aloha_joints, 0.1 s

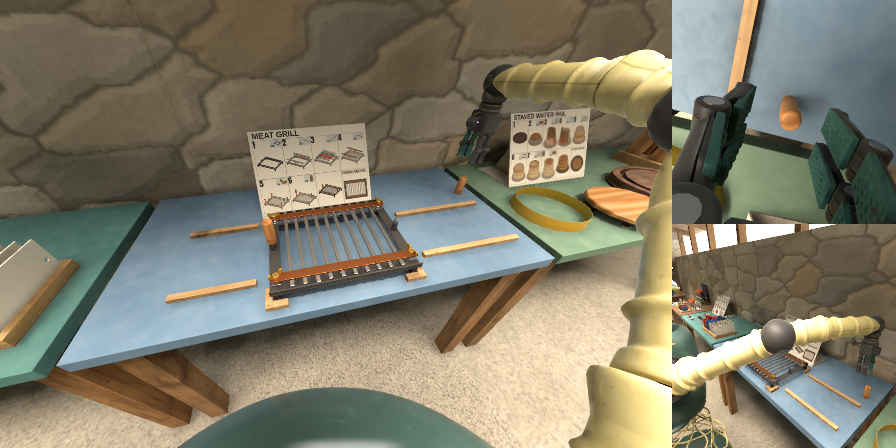R joints 126 34 33 55 -46 -83 81, 924 -495 178, -1 1 -100, 98 21 -1, 54. Torso joints 465. Base. Head 0 41. Camera 135 -1 522, 76 0 -65, 0 -100 0
[2.199, 0.595, 0.582, 0.964, -0.802, -1.449, 1.414, 0.48, 0.465, 0.000, 0.000, 0.000, -0.001, 0.708]

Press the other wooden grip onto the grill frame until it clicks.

[2.129, 0.576, 0.583, 0.858, -0.793, -1.444, 1.353, 0.48, 0.465, 0.000, 0.000, 0.000, -0.004, 0.708]
